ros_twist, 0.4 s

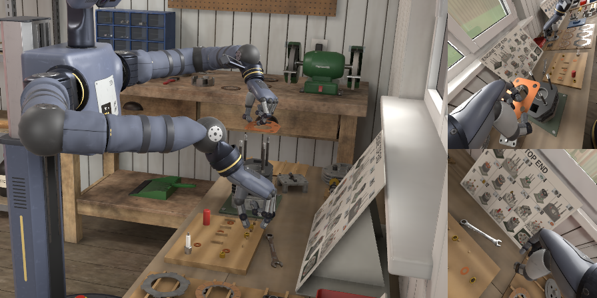R 585 -319 114, 0 0 -100, 98 20 1, 10, tips 15 29 124, 15 64 125, 7 44 74, -10 40 66, -21 39 60. L 507 160 203, -11 -17 -98, -74 67 -4, 15, tips 17 -26 107, 18 -67 108, 6 -45 64, -10 -43 57, -22 -41 51. Base. Camera 720 -1410 608, -18 94 -29, 98 20 4

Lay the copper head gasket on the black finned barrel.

right_twist: {linear: {x: 0.000, y: 0.000, z: 0.000}, angular: {x: 0.00, y: 0.00, z: 0.00}}
right_gripper: {position: 0.010}
right_thumb: {thumb_x: 0.000, thumb_y: 0.000, thumb_z: 0.000}
right_index: {index_x: 0.000, index_y: 0.000, index_z: 0.000}
right_middle: {middle_x: 0.000, middle_y: 0.000, middle_z: 0.000}
right_ring: {ring_x: 0.000, ring_y: 0.000, ring_z: 0.000}
right_little: {little_x: 0.000, little_y: 0.000, little_z: 0.000}
left_twist: {linear: {x: -0.025, y: -0.133, z: -0.006}, angular: {x: 0.00, y: 0.00, z: 0.00}}
left_gripper: {position: 0.000}
left_thumb: {thumb_x: 0.000, thumb_y: 0.000, thumb_z: 0.000}
left_index: {index_x: 0.000, index_y: 0.000, index_z: 0.000}
left_middle: {middle_x: 0.000, middle_y: 0.000, middle_z: 0.000}
left_ring: {ring_x: 0.000, ring_y: 0.000, ring_z: 0.000}
left_little: {little_x: 0.000, little_y: 0.000, little_z: 0.000}
cmd_vel: {linear: {x: 0.000, y: 0.000}, angular: {z: 0.000}}
